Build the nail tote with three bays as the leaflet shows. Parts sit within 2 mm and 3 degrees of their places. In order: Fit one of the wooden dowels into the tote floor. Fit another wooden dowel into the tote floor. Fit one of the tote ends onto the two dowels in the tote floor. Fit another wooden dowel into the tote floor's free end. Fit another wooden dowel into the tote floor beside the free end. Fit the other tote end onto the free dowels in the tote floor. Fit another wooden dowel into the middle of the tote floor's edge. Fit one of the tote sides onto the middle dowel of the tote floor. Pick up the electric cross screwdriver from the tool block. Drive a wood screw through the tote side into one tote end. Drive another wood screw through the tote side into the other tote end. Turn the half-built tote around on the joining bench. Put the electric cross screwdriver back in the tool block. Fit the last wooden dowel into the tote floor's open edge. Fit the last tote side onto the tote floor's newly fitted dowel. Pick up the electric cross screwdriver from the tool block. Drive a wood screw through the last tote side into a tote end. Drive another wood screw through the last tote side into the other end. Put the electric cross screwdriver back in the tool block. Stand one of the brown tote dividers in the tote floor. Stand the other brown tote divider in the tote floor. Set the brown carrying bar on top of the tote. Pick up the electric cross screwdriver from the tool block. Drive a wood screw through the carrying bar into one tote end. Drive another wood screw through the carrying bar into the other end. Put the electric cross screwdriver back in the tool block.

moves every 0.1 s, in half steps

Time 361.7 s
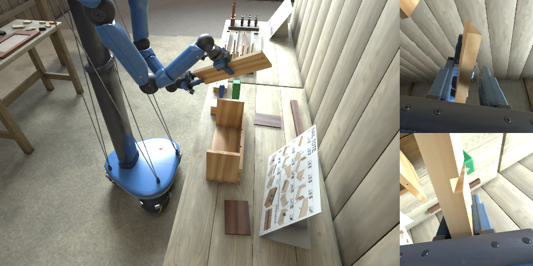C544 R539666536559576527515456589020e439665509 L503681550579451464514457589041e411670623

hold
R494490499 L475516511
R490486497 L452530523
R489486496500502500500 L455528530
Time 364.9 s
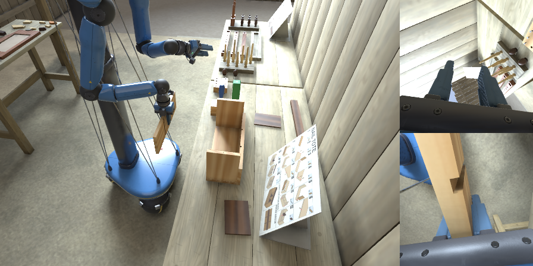C544 R453730511500600501598500483020e374666497 L513662583586531542454581535041e416671618

B517492500
B524488499
B530485499
B534483499
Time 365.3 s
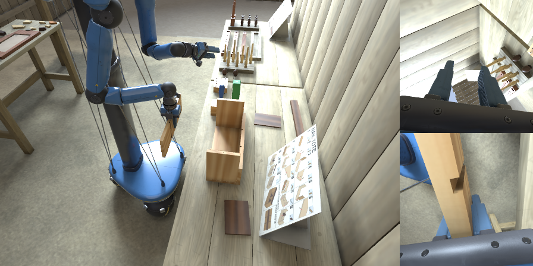C544 R463730504500600501598500482020e383666490 L523662576586531542454581536041e425671612

B537481499
B539480499
B541479500
B540480500
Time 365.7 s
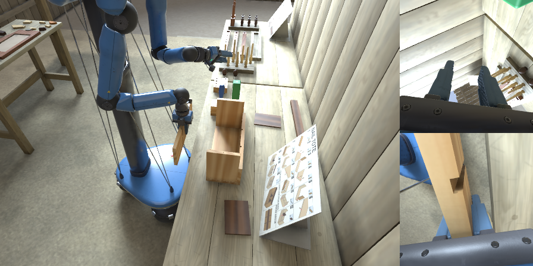C544 R479730491500600501598500482020e398666479 L539662563586531542454581536041e441671600

B538480499
B536482499
B533484499
B528486499
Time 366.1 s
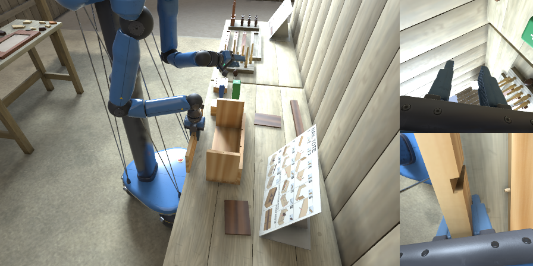C544 R493730481500600501598501482020e413666468 L554663552586531541454581536041e456671589

B521489499
B515492500
B508496500
hold
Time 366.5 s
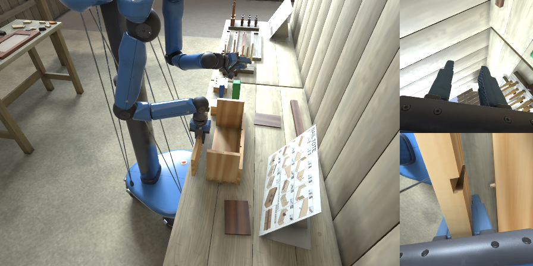C544 R498730477500600501598501482020e419666463 L559663548586531541454581536041e462671584

hold
hold
hold
hold
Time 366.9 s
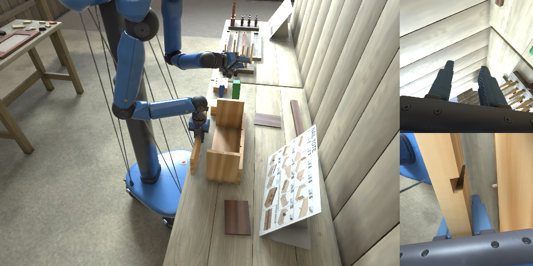C544 R497730477500600501598500482020e419666464 L558662549586531541454581536041e462671585

hold
hold
hold
hold
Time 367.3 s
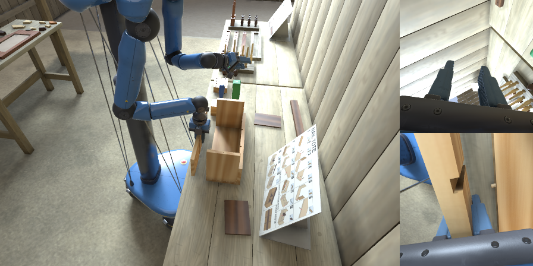C544 R497730477500600501598500482020e419666463 L558662549586531541454581536041e462671585

L508522477493500512500
L522548448484498525500
L533562422477498533500
L535566405472500537500
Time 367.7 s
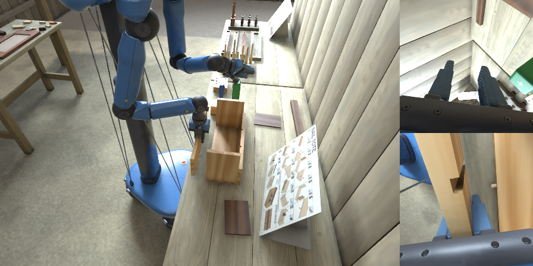C544 R497730477500600501598500482020e419666463 L563673536578551537439575525041e469672575

L534562395470502536500
L529558392470502533500
L517558392475502532500
L506562396483502534500
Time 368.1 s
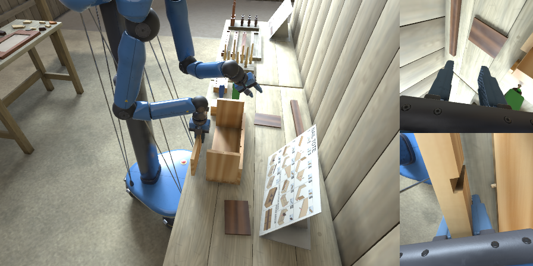C544 R497730477500600501598500482020e419666463 L569687512561575524421560512041e483669559

L491562394491506541500
L478560393497510546500
L462556392495512550500
L450554394492514551500
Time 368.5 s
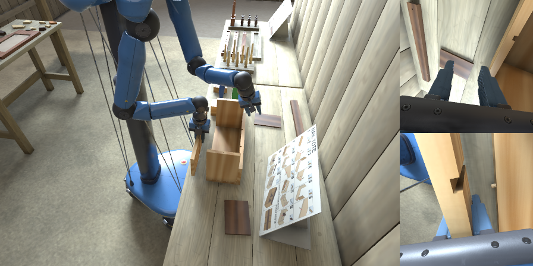C544 R497730477500600501598500482020e419666463 L563700489533593517406530516041e495662543

L440554399486512549500
L435552408481508546500
L441546425478502536500
L454536447479498525500
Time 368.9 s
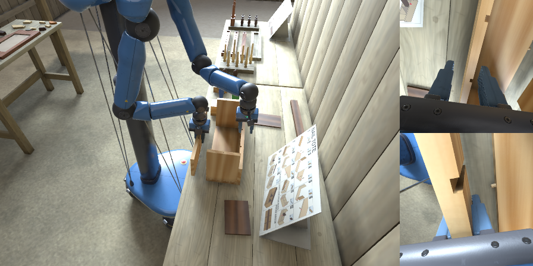C544 R497730477500600501598500482020e419666463 L551710471504600504402503518041e500655533

L475520472488498514500
L492506491
L498500499497500501500
hold
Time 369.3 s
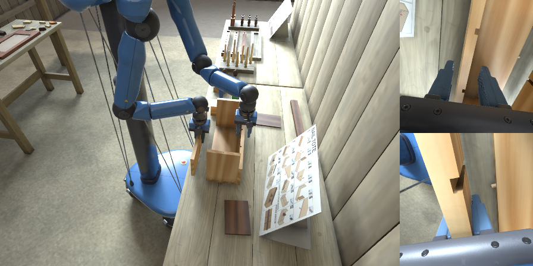C544 R497730477500600501598500482020e419666463 L548712468500600500402500518041e501655532

hold
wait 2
L501500503
hold
hold
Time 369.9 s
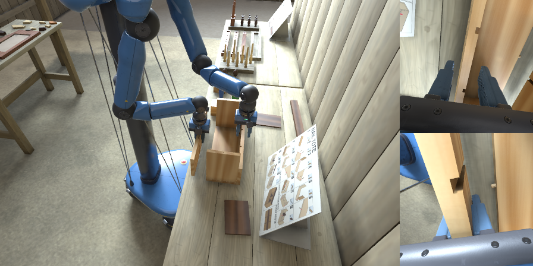C544 R497730477500600501598500482020e419666463 L549712469500600500402500518041e501655533

L499500502
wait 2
R520516497 L499536497
R541534496 L500574496
R545528493 L499592497
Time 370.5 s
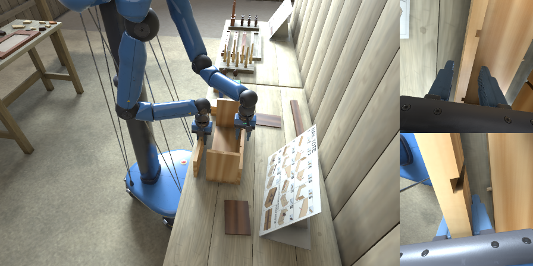C544 R502734477500600501598500482020e423667465 L548720468500600500402500518041e501655532

R535512495 L501590498
R518502496 L500568500
L499540502
L497516501
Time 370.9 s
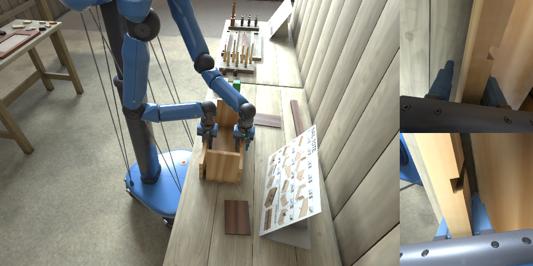C544 R507736476500600501598501482020e427669466 L549735468500600500402500518041e503652529

L497504501
hold
hold
L502500501500500500460
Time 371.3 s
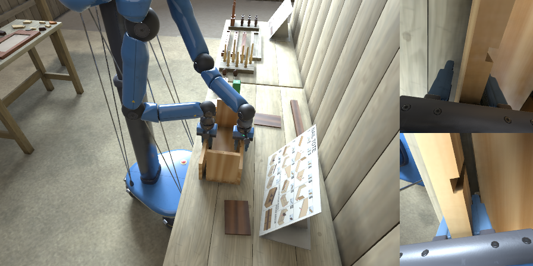C544 R506736476500600501598500482020e427669466 L548736468500600500402500518041e503652529

hold
hold
hold
hold
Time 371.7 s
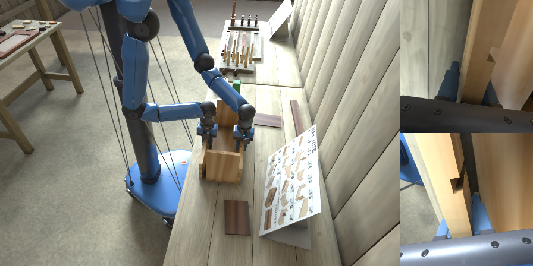C544 R506736476500600501598500482020e427669466 L549736468500600500402500518020e503652529

hold
hold
hold
R507498499
R513498498
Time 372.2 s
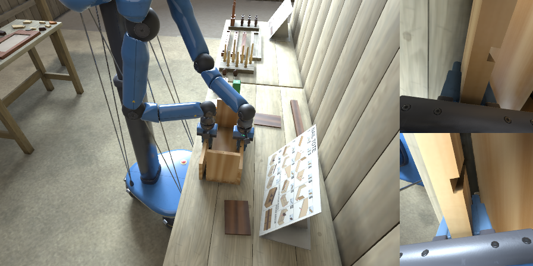C544 R507736476500600501598500482020e428669466 L549736468500600500402500518020e503652529

R514498499499498497500 L497500501
R513498498 L495500502502500501500
R513496498 L495502502
R514496499 L492502502
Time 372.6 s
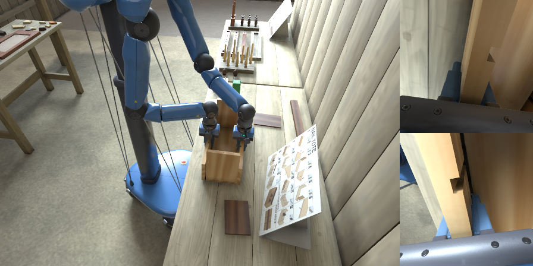C544 R509736475500600501599501483020e430669467 L549736468500600500402500518020e503652529

R514496499498502495500
hold
hold
R514494499 L489504503
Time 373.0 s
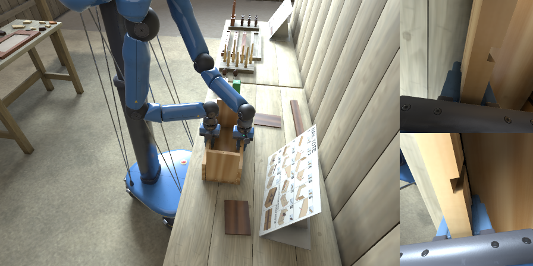C544 R509736475500600501598500482020e431669467 L548736468500600500402500518020e503652529

R520494497499500493500 L486506504
R524494498 L483508506503500504500
R526492499499500490500 L482508508
R526492499
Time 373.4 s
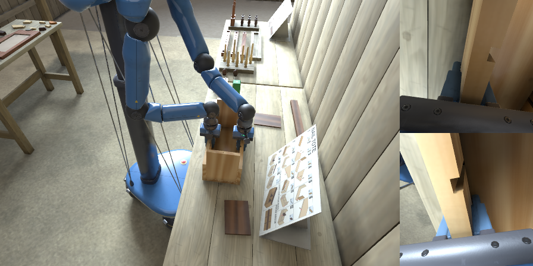C544 R510736475500600501598500482020e431670467 L548736468500600500402500518020e503652529

hold
L480508507
hold
R524494498499500493516 L481508505503500504520
R513496498500500496500 L489504503502500501500
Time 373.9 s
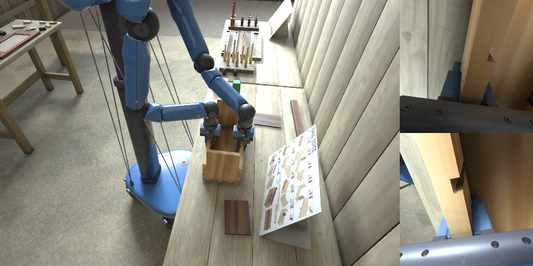C544 R510736475500600501598500483020e431670467 L549736468500600500402500517020e503652529

R503498499500500500500 L498500499500500500500
R495502502 L501498498
R493502501
hold
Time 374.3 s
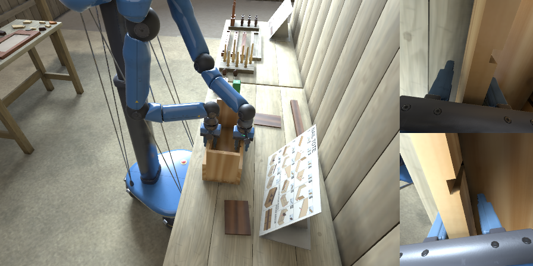C544 R510736475500600501598500483036e431670467 L549736468500600500402500518040e503652529

hold
hold
hold
R500466500 L500466500
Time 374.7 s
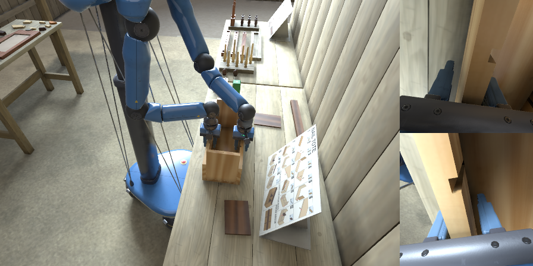C544 R510736475500600501598500483036e431670467 L549735468500600500402500517040e503652529

R500432500 L500432500
R499410502 L499412502
R499406502 L499408502
R500428500 L500426500
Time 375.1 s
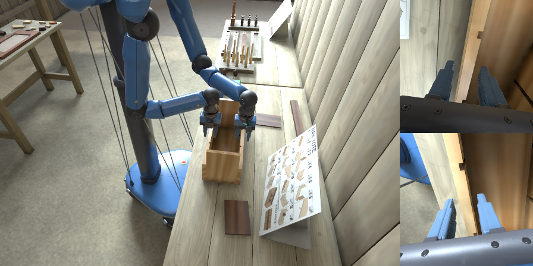C544 R510717475501600501598499483036e431670467 L549716468500600499402501518040e501655533

R498454499501498498500 L502448501501502498500
R490480494506492494500 L504456509497506494500
R482494487511484488500 L509454521493514487500
R478492483508474482500 L518444545490528481500
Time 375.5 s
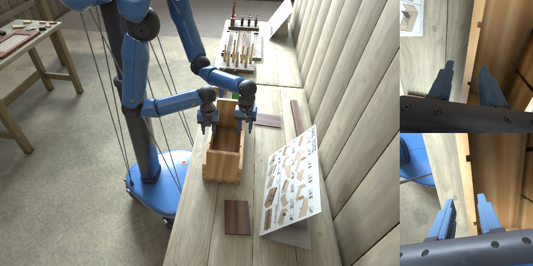C544 R508713473507600507599494491036e426668468 L550706471507600496404508525040e499658536

R479486481503468479500 L529432567490538476500
R488482480496466482500 L539434586494544474500
R504480477489468487500 L548442594500548472500
R516480475485472489500 L553450597504550472500
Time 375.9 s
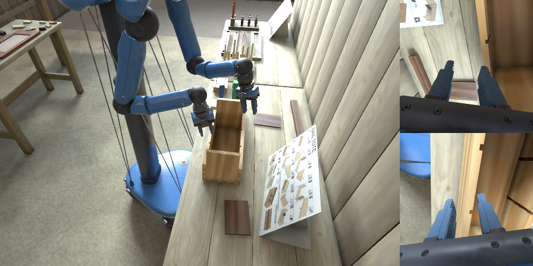C544 R506708468518598506597481516036e418666471 L559692490524596486421527555040e494665549

R526480474484474491500 L555454598508548474500
R533480475483476493500 L552456598510546474500
R537476475483480493500 L550454599513544473500
R542474478484482491500 L548454603517542473500
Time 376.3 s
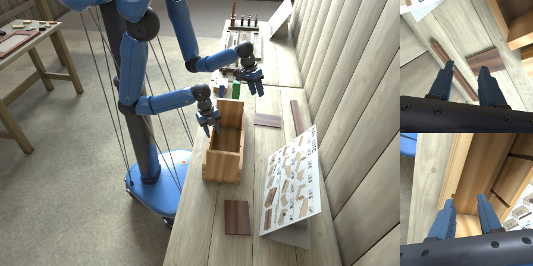C544 R514704463524597497591479535036e422667471 L570682512537591483452535580040e491668560

R547472478484484491500 L548454603520538472500
R551472478485486489500 L547454604522536473500
R557470477487488486500 L544452605524534474500
R559466476488490484500 L539450605525530475500
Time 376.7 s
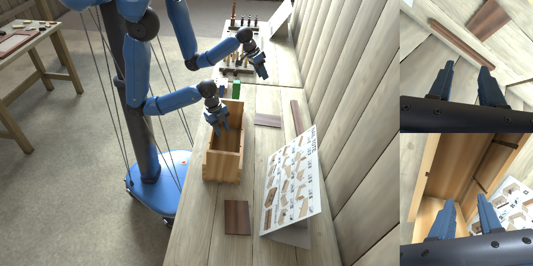C544 R526697458533594490585475547036e430669471 L580671535551585485482527595040e490669566

R559464476489490482500 L535448605527528476500
R560462474490492481500 L532446606530526476500
R562458471491494479500 L527444607532522477500
R563454469491494479500 L522444607531520478500
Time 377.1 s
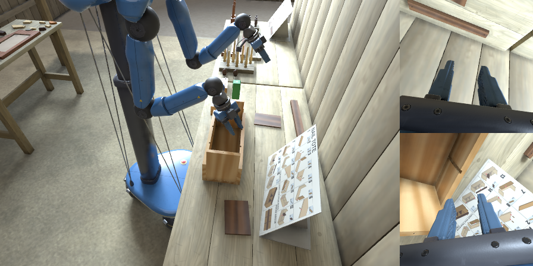C544 R539688452547587486577467554036e439671470 L586659558563577493503507600040e492669571

R562454468492496477500 L518444602530518480500
R550460473494498478500 L512452585528512483500
R536470477495498484500 L506464563522508489500
R520482486497498489500 L502480533513504493500
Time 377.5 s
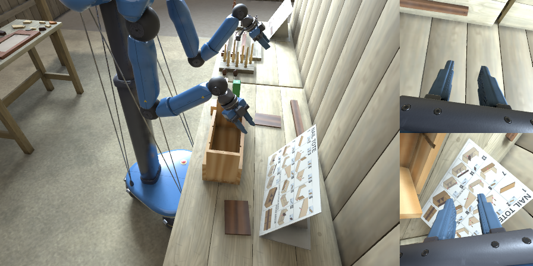C544 R549681446559579484571459557036e445672470 L588650575570571500512488599040e494668575

L501492510504500497500
hold
hold
hold
B499502500
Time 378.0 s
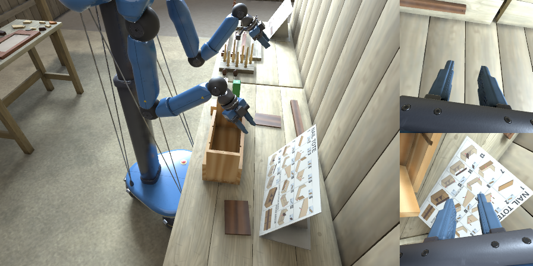C544 R549681446560579484571458557036e445672470 L588650575571571500512488599040e494668575

B496506500
B492511500
B489515500
B487519500
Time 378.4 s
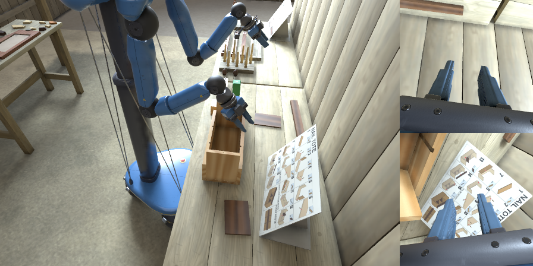C544 R547681450560579484571458557036e443672474 L587650579570571501512487598040e492668580

B484523500
B482527500
B480530500
B478532500
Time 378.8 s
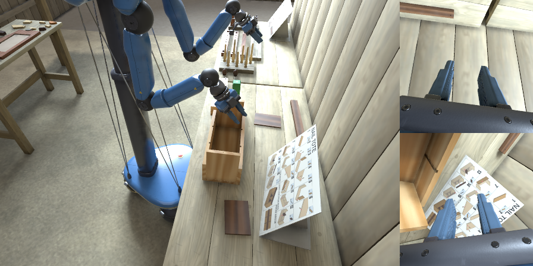C544 R542681463560579484571458557036e437672487 L581650592571571501512487599040e486668592

B475535500
L496498503 B474537500
B473540500
B472541500
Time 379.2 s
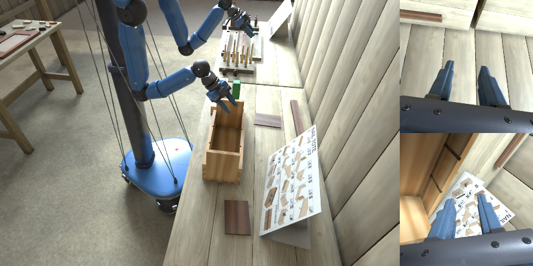C544 R533681481560579484571458557036e429672505 L572650611571571500512488599040e478668610

B471542500
B470543500
B470543500
B470543500
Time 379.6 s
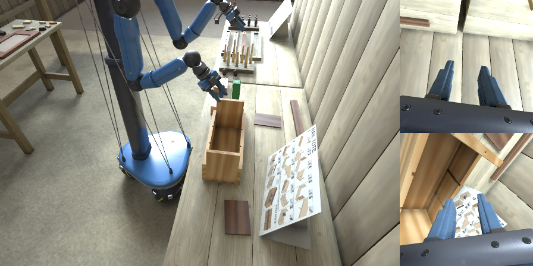C544 R524681502560579484571458557036e419672526 L563650632571571500512488599040e469668631

B471542500
B472541500
B473539500
B474537500
